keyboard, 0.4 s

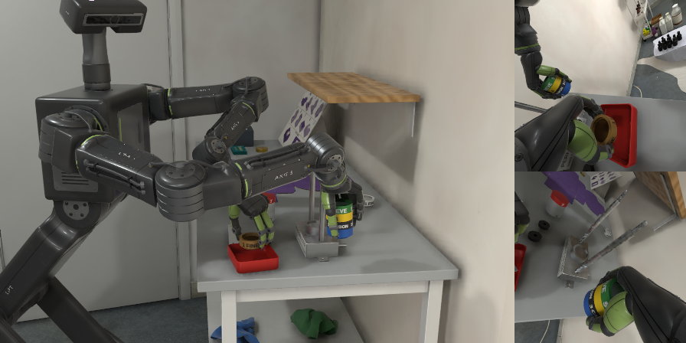R 183 450 1169, 14 99 -3, 36 -3 93, 50, tips 16 13 124, 21 77 125, 4 78 125, -12 72 122, -27 73 109. L -14 499 1217, 11 99 12, -81 1 58, 51, tips 16 -13 124, 24 -80 125, 7 -80 125, -10 -43 56, -22 -42 51. Base. Camera 558, 0 27 96, 100 0 0

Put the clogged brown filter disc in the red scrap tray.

R> x15 L> a3 f26 s4 x15
